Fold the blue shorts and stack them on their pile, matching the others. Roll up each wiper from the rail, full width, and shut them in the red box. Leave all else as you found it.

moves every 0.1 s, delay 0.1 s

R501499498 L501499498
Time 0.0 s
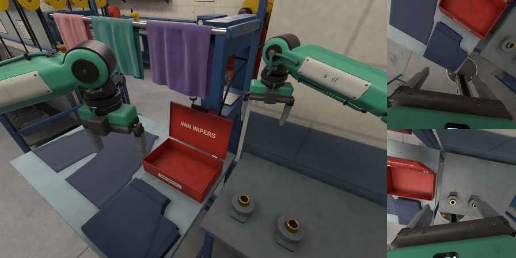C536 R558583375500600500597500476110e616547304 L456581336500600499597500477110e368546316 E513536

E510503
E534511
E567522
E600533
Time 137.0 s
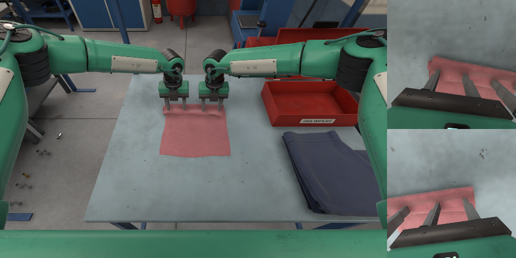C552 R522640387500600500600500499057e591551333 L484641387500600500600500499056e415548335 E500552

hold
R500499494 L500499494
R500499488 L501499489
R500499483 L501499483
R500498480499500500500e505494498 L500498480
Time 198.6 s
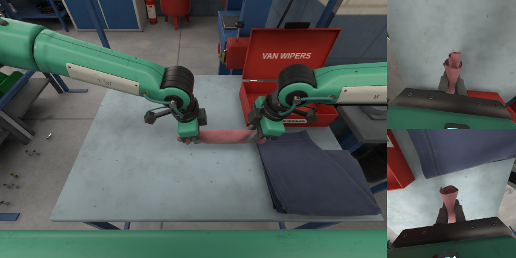C552 R545617333479598506499506400015e641539299 L504618333521598506501493600016e404536330 E500552

B500496501
B500495500
B500494500
B500494500
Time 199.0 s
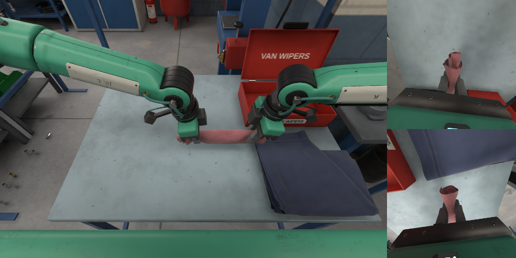C552 R545617333479598506499506400015e641539299 L505618333521597506501493600016e404536330 E500552

B500493500
B500492500
B500492500
B500492500
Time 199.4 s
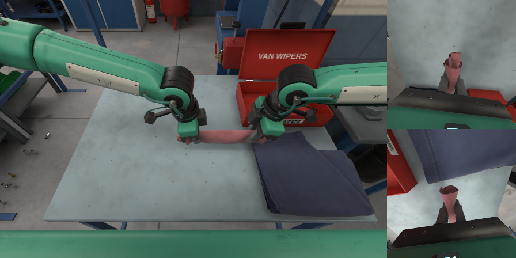C552 R545617333479598506499506400015e641539299 L504618333521598506501493600016e404536330 E500552

B500491500
B500491500
B500491500
B500490500
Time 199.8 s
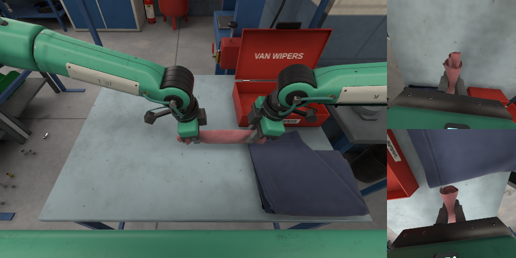C552 R545617333479598506499506400015e641539299 L504618333521598506501493600016e404536330 E500552

B500490500
B500489500
B500489500
B500489501
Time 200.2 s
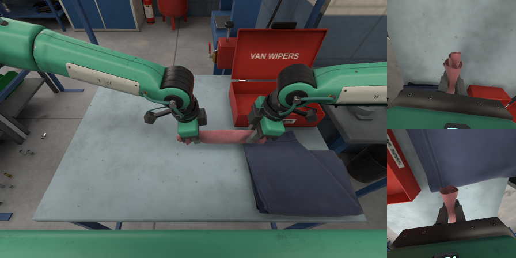C552 R545617333479598506499506400015e641539299 L505618333521598506501493600016e404536330 E500552

R499499499 B500489501
B500489500
B500489500
B500489500
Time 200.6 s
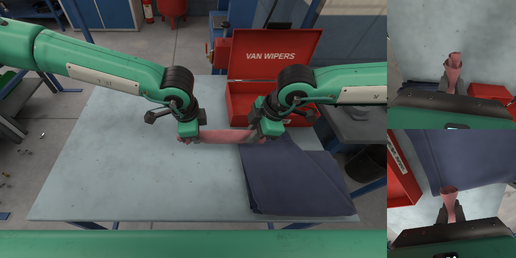C552 R545617333479598506499506400015e641539299 L504618333521598506501493600016e404536330 E500552

B500488500
B500488500
B500489500
B499489500
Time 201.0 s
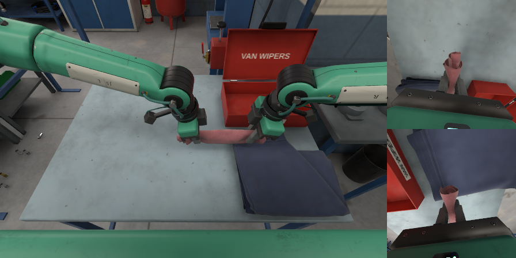C552 R545617333479598506499506400015e641539299 L504618333521598506501493600016e404536330 E500552

B499489500
B500489500
B500490500
B500490500
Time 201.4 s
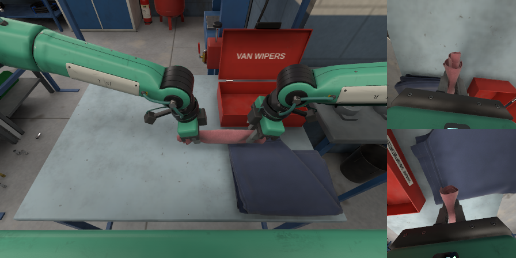C552 R545617333479598507499506400015e641539299 L504618333521598506501493600016e404536330 E500552

B500490500
B500490500
B500491501
B500491501
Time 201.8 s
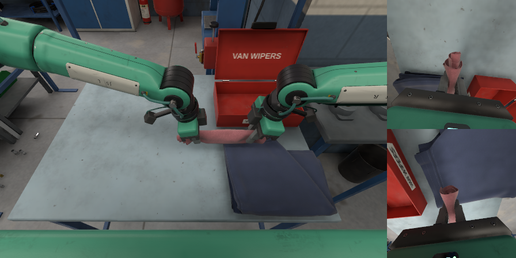C552 R545617333479598506499506400015e641539299 L504618333521598506501493600016e404536330 E500552

B500491500
B500492500
B500492500
B500493500
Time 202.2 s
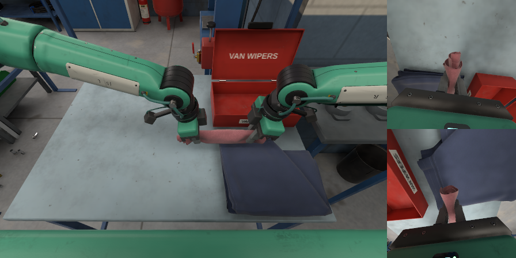C552 R545617333479598506499506400015e641539299 L504618333521598506501493600016e404536330 E500552

B500493500
B500494500
B500495500
B500495500
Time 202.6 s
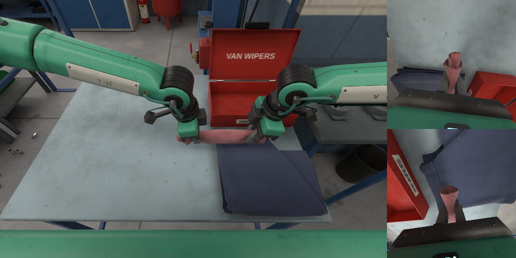C552 R545617333479598506499506400015e641539299 L504618333521598506501493600016e404536330 E500552

B500495500
B500496500
B500497500
hold
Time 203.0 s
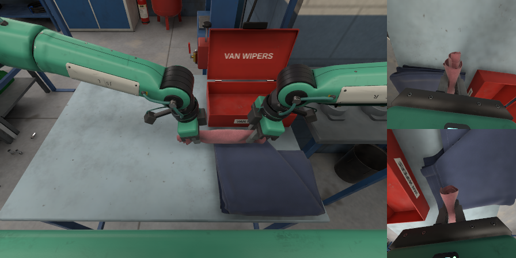C552 R545617333479598506499506400015e641539299 L504618333521598506501493600016e404536330 E500552

B500499500
hold
B500498500
B500490500
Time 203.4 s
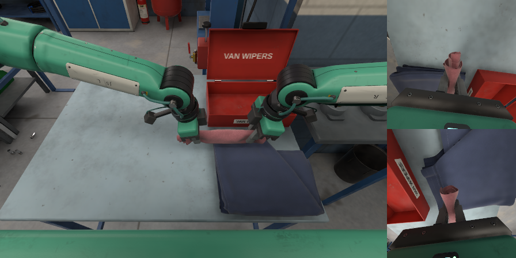C552 R545617333479598506499506400015e641539299 L505618333521597506501493600016e404536330 E500552

B500476500
B499461501
B499451501
B500447501
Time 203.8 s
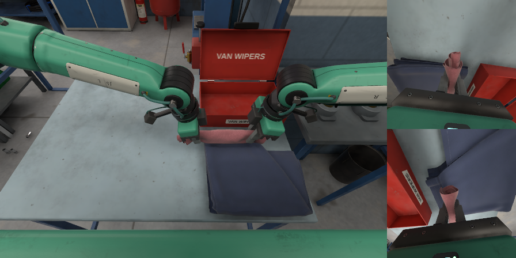C552 R546617333479598506499506400015e642539299 L505618333522597506501493600016e405536330 E500552

B500450500
B499458500
B499473500
hold
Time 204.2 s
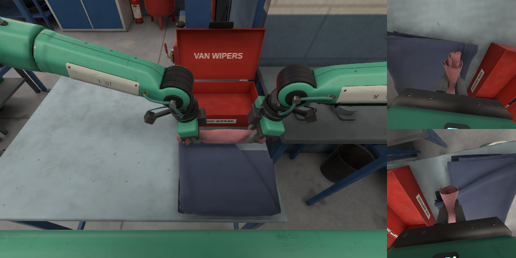C552 R544617333478597506499506400015e639539299 L503618333521598506501493600016e402536330 E500552

hold
hold
hold
hold
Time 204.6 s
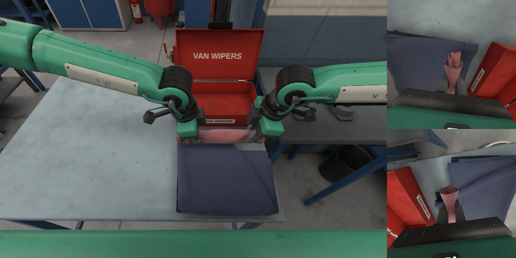C552 R545617333479598506499506400015e642539299 L505618333522597506501493600016e405536330 E500552

hold
hold
hold
hold
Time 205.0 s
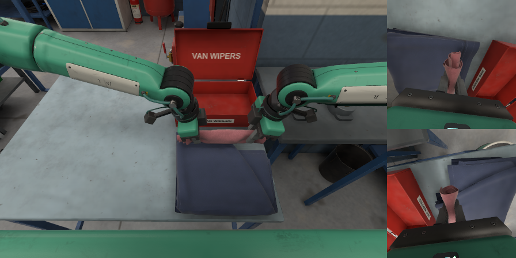C552 R545617333479598506499506400015e641539299 L504618333521598506501493600016e404536330 E500552

hold
R500499507501500500500 L500499507501500500500
R500499517502500500500 L500499517502500500500
R500499528504500500500 L500499529504500500500
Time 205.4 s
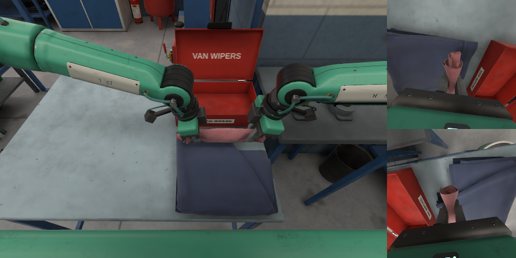C552 R545617337479597508499508400015e640539300 L505618336521597508501492600016e404536331 E500552

R500499536505500500500 L500499537505500500500
R501499540505501500500e490499511 L501499540505500500500
R501499540505501500500 L501499540505500500500
R500499539506500500503 L501499539505500500500e507502503
